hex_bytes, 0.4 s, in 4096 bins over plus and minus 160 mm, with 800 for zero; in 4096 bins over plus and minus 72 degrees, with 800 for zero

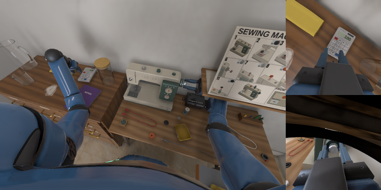R 290 552 493, -96 0 28, 26 -40 88, 38. L -471 529 595, -9 87 49, 98 0 18, 36. Base. Camera 757, 0 81 59, 100 0 0

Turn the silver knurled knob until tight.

7FF7FA804800800B29C038008008008008008009D4800800800
